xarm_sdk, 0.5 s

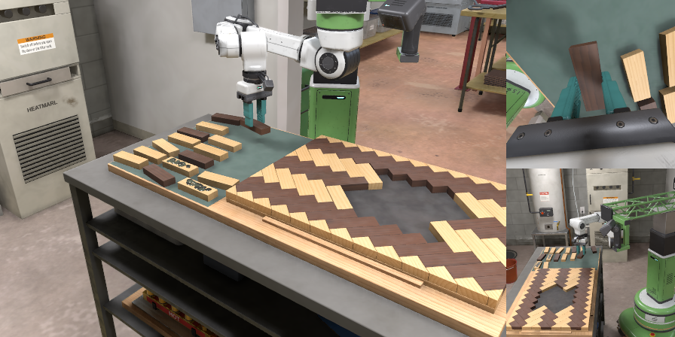R 503 -235 98, 0 0 -100, 71 -70 0, 34. Base. Camera 1833 -21 618, -88 -15 -45, -16 99 -2
arm.set_servo_cartesian([503.4, -235.0, 98.3, 180.0, 0.2, 45.6])
arm.set_gripper_position(310)
base.move(0.0, 0.0, 0.0)

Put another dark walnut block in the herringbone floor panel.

arm.set_servo_cartesian([592.3, -150.7, 107.6, 179.9, 0.1, 62.3])
arm.set_gripper_position(230)
